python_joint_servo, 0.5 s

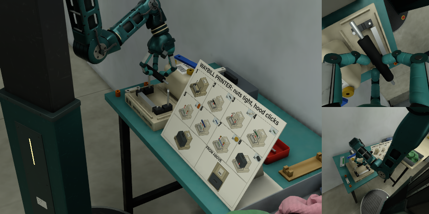R joints 7 -1 112 -33 -103 -121, 340 -80 161, -16 11 -98, -19 97 14, 26, tips 0 -20 135, 20 12 136, -18 10 135. Torso joints 828. Base. Camera -841 -956 994, 68 49 -55, 59 -81 0
arm.servo_j([0.129, -0.025, 1.948, -0.583, -1.795, -2.119])
arm.gripper.move(0.026)
arm.move_thumb(0.000, -0.020, 0.135)
arm.move_index(0.020, 0.012, 0.136)
arm.move_middle(-0.018, 0.010, 0.135)
torso.move(0.828)
base.move(0.000, 0.000, 0.000)

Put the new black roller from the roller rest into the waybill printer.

arm.servo_j([0.100, 0.025, 1.803, -0.617, -1.852, -2.023])
arm.gripper.move(0.011)
arm.move_thumb(0.000, -0.016, 0.132)
arm.move_index(0.010, 0.006, 0.130)
arm.move_middle(-0.011, 0.006, 0.130)
